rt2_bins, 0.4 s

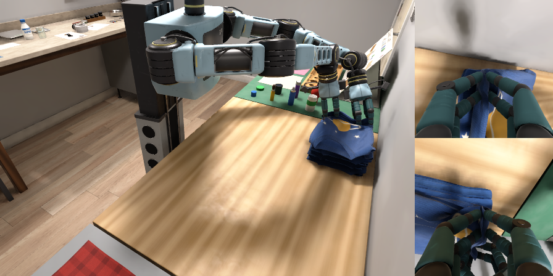R 536 135 99, 31 2 -95, -4 100 1, 1, tips 19 -11 129, 19 7 128, -19 8 129, -19 -10 129. L 647 112 97, 35 -50 -80, -11 -87 49, 2, tips 18 10 129, 19 -8 128, -19 -9 129, -19 9 129. Base. Camera 387 -802 584, -28 76 -58, 94 34 0

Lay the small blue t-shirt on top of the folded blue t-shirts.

0 128 132 126 127 131 130 255 128 128 128 128 128 128 128 128 128 128 128 128 129 131 127 127 128 128 255 128 128 128 128 128 128 128 128 128 128 128 128 128 128 128
